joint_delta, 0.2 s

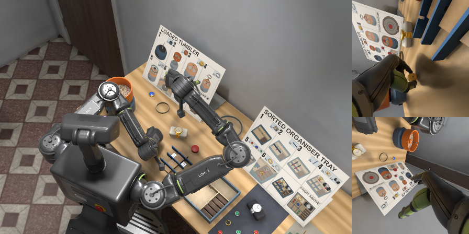R joints 114 43 -73 109 88 -74 -46, 497 -115 358, 82 -17 -55, -1 95 -31, 96, tips 15 -12 123, 21 106 124, 4 106 125, -13 107 122, -28 104 102. L joints 91 -5 -110 115 52 -115 87, 365 2 23, 19 63 -76, -95 30 0, 12, tips 15 -27 124, 15 -64 125, 7 -44 64, -9 -41 57, -21 -40 52. Torso joints 318. Base. Camera -410 -533 1522, 51 26 -82, 44 -90 -1

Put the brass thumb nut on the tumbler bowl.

R503498501496502498498500t500500500i500500500r500500500 L506537521530496529512488t501489497i501511497m500500499r499499499l500500500 T497 B500500500
